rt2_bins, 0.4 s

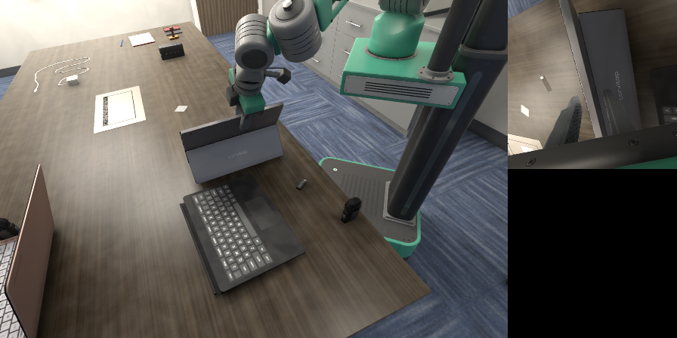R 400 444 165, 34 -31 -89, -63 62 -46, 32. Camera 108 988 570, 32 -64 -70, -92 -38 -7

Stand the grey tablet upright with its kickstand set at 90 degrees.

0 156 132 96 128 128 128 181
